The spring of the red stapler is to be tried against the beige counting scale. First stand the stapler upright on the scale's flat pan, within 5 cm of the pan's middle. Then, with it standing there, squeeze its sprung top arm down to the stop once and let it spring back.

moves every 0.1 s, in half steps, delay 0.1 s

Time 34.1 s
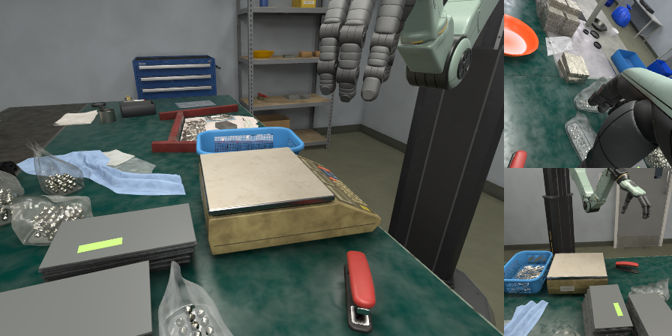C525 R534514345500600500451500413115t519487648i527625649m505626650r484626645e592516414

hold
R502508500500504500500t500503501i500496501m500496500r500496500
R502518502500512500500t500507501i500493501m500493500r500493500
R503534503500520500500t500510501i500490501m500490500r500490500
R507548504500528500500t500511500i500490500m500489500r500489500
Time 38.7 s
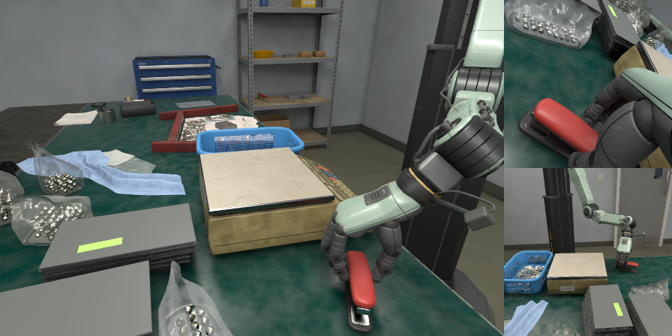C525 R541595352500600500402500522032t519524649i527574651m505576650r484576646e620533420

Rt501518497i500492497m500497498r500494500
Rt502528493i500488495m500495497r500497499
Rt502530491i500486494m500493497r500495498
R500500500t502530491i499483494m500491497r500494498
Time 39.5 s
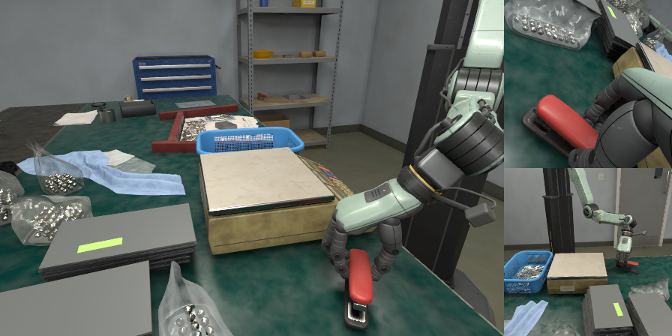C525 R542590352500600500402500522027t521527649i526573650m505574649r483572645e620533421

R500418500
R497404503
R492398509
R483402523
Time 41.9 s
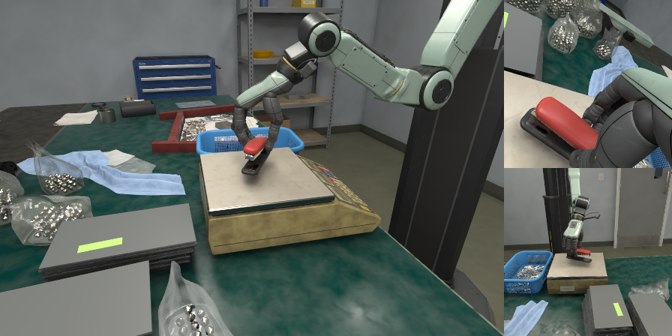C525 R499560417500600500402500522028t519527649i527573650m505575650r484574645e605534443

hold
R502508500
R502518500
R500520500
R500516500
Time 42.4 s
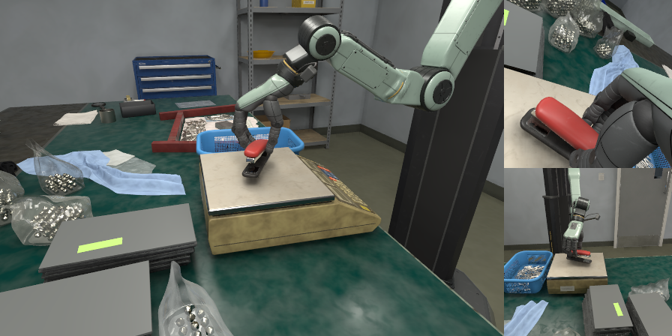C525 R500563417500600500402500522028t519527649i527573650m505575650r484574645e606534444

R500514500
R500510500
R500504500
hold
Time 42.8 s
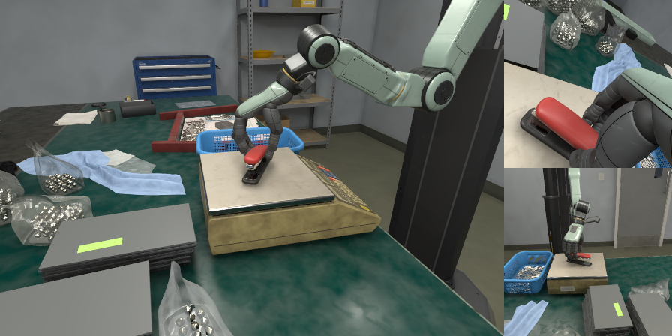C525 R499566417500600500402500522028t519527649i527573650m505575650r484574645e607535444

hold
Rt498523494i500488496m500494497r500497499
Rt499508499i500496499m500498499r500499500
R500496500t500499500i500501500m500501500r500501500
R500492500
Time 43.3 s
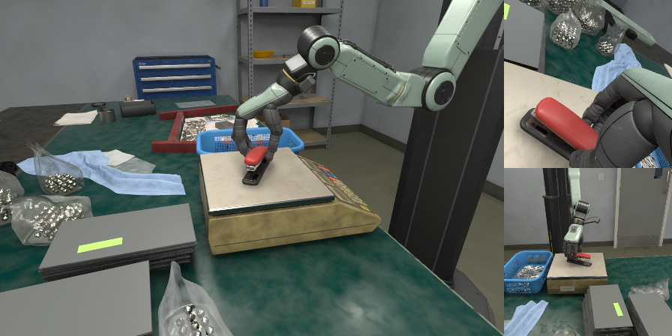C525 R499566417500600500402500522031t519524649i527574650m505576650r484575646e607535444

R500484498i500501500m500501500r500501500
R500478498t500500499i500501500m500501500r500501500
R498468491t500498500i500503500m500503500r500503500
R496464483t500496499i500508499m500509499r500509500
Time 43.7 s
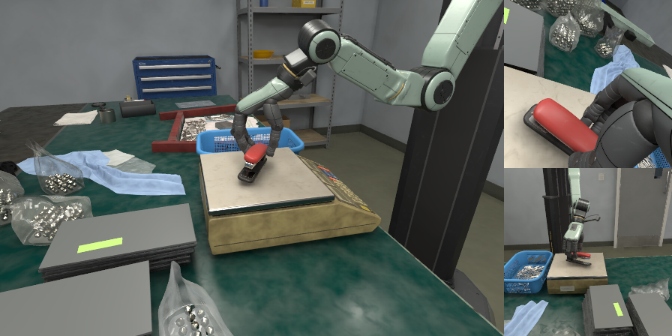C525 R499561416499600500402499522034t519524649i527576651m505577650r484576646e605534443

R491466467t500494500i500514499m500512499r500511500
R487474454t500493500i500515499m500513500r500512500
R487482454t500492500i500513500m500512500r500512500
R491490467t500495500r500510500
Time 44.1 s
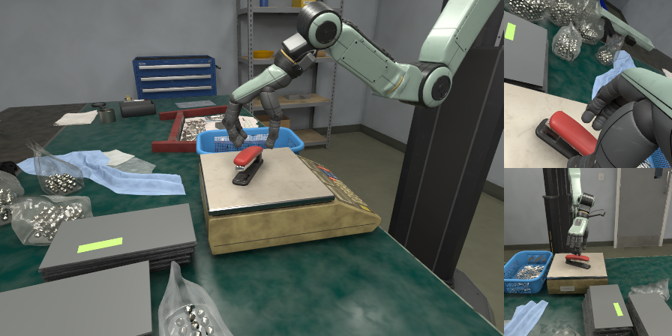C525 R497555408500600500402500522057t519516649i527592650m505592650r484590646e600530438

R496496483t500498500m500504500
Rt500501500
Rt500502500
Rt500503500
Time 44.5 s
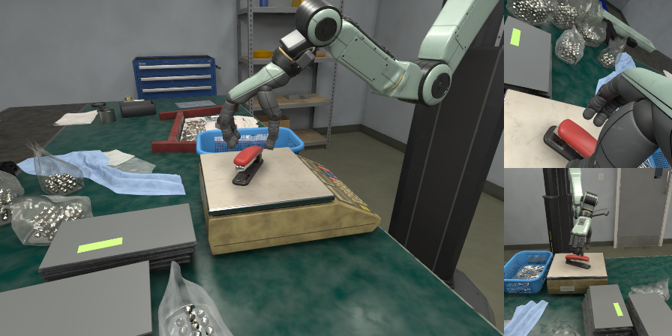C525 R496554405500600500402500522061t519515648i527595650m505596650r484596646e599530437

Rt501502500i500501500
Rt519510501i501513500m500505501r500501500
Rt549533493i503539493m500524502r499514500
Rt564559475i505556482m500552497r497540496
Rt547579454i507560469m501573479r496560484
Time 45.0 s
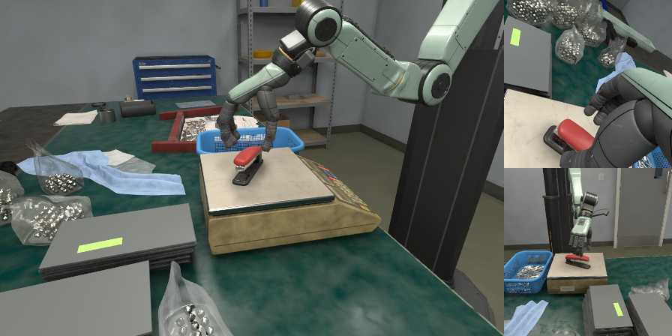C525 R496555405500600500402500522063t552533648i528620648m505610652r483604646e599530437

Rt503581445i505539473m501557476r495559473
Rt483555460i503518484m501530481r497538476
Rt486522484i500503497m500512489r499511491
Rt499499502i496487513m500497502r500497502
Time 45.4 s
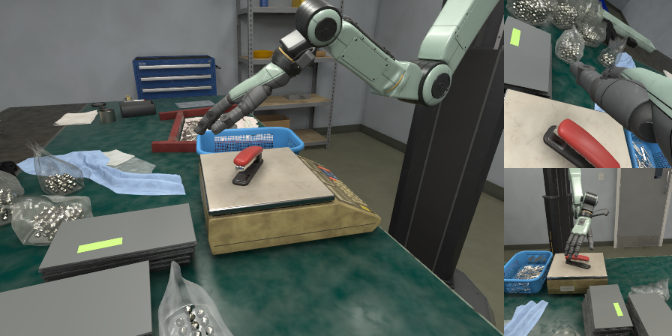C525 R496555405500600500402500522033t575621590i534669619m506676630r478670621e599530437

Rt497483513i489452531m499457521r501472518
Rt485467516i490413532m500396508r504414514
Rt469453509i494407517m502387466r508388473
Rt461449494i499430500m503421445r508412442
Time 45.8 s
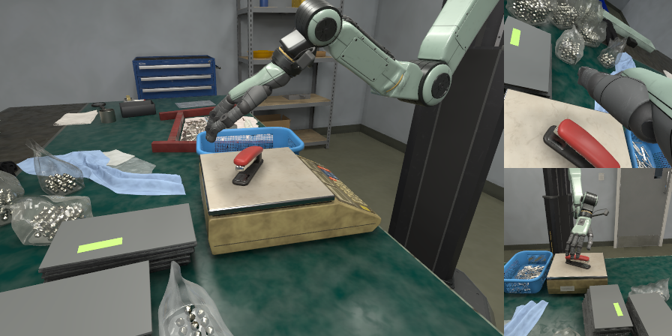C525 R496555405500600500402500522000t564600606i523607653m505604648r480611643e599530437

Rt471463491i500468495r505464444
Rt484481493r501495474
Rt492496496i501497499m500499493r500500492
R498500502t497499498m500500495
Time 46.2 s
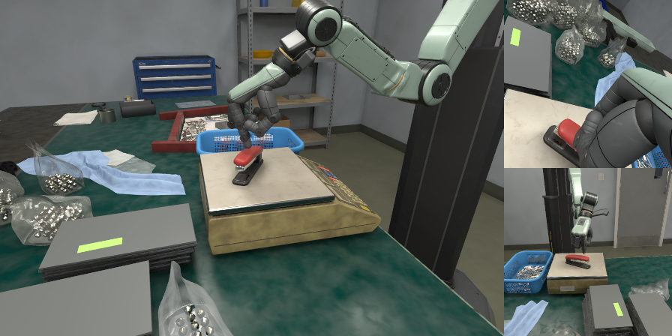C525 R496555405500600500402500522000t531554600i523560650m508552594r487548581e599530437

R483506503t498499498m500500496
R469514504
R473524502
R484532501t499501498
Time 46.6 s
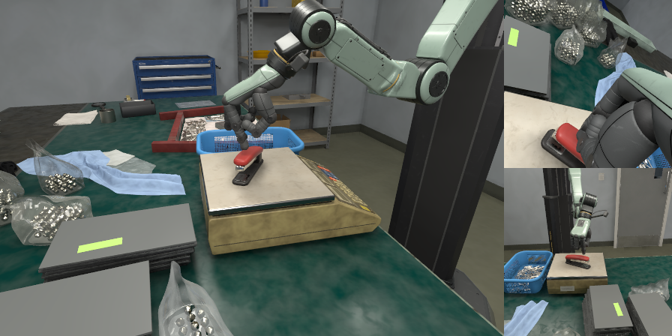C525 R491558406500600500402500522000t529552599i524557649m508552590r487548580e596528437

R496532501
R502530500t499502498i499502501
R502536500t499502498
R503540503i499503501
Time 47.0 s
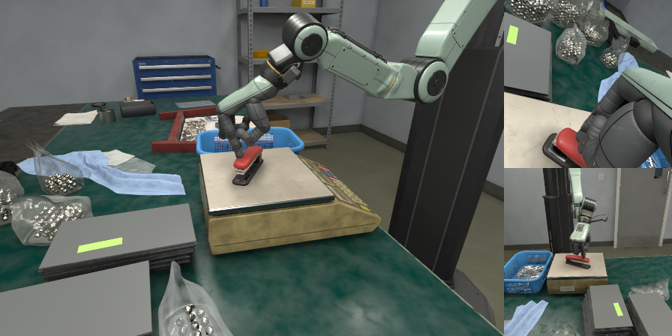C525 R490561406499600500402499522000t528552598i524555648m508552590r487548580e597528437

R505544505
R507546506
R509546504i499507502
R509548504i498508503
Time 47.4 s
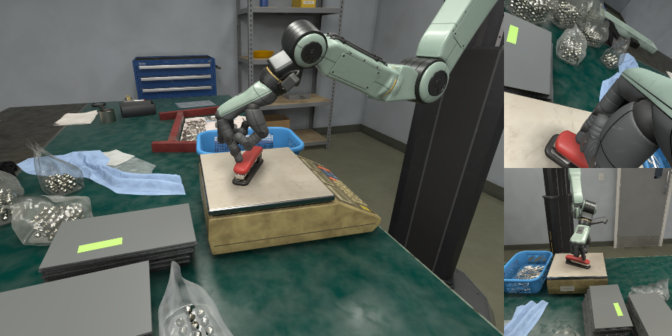C525 R489563406497600499402497522000t528552597i524553647m508552590r487548580e597528437

hold
Ri498507502
R507544506i498508503
R509530506
R507512506i498509503
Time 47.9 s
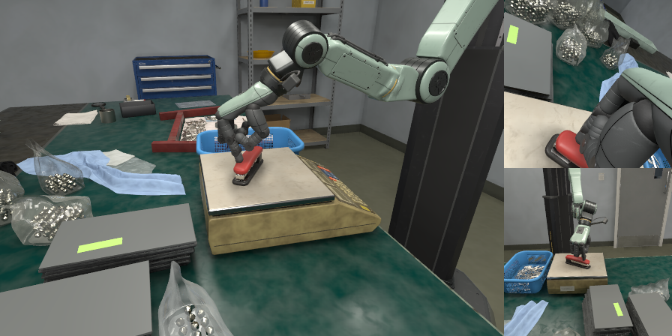C525 R489563405497600499402498522000t527552597i524553647m508552590r487548580e597529437

R507492506i498510503
R507472506i498511503
R507452506
R509432506i499506502
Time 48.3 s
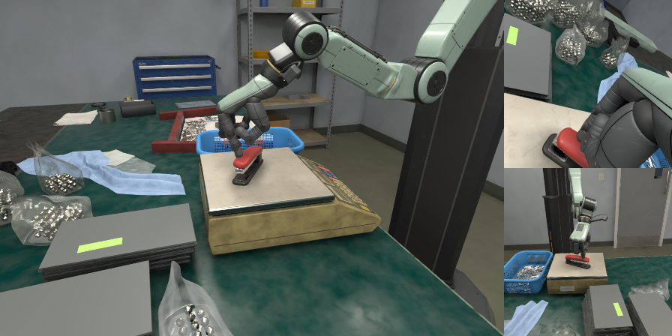C525 R491558406499600500402499522000t527553596i523560650m508552590r487548580e596528437

R525418509i500499500
R539422517i500497499
R541440517
R532460513
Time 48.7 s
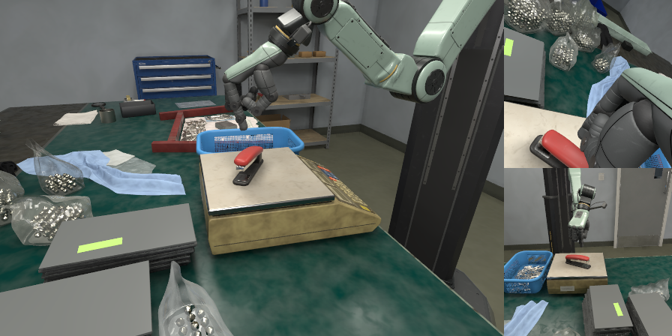C525 R496541409499600500402499522000t527553596i523560650m508552590r487548580e596528437

R515482505i500499500
R504496501i500499500
R500500500500500498500
hold
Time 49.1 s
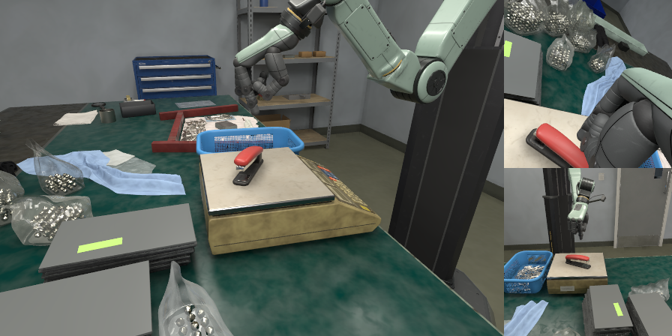C525 R500538410499600500402499522000t527553596i523558649m508552590r487548580e596528437

hold
Rt499500510i499510503m500500505r500500501
Rt497492532i499531505m499504523r500498515
Rt494465550i500553503m497529549r498513546
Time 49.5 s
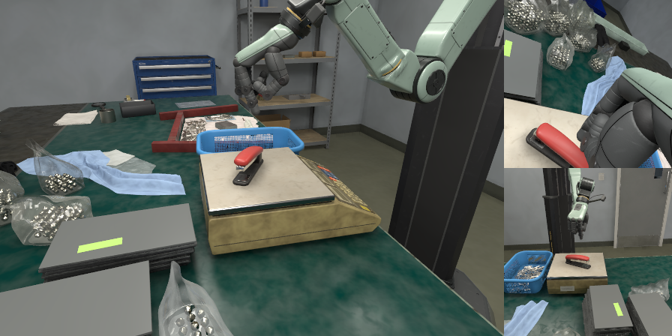C525 R500538410500600500402500522000t527553607i522568652m508552597r487547583e596528437

Rt493437541i503554498m497556552r497546563
Rt495443521i505537497m498567536r496575549
Rt498466502i505522495m500548512r499566521
Rt500488497m501524501
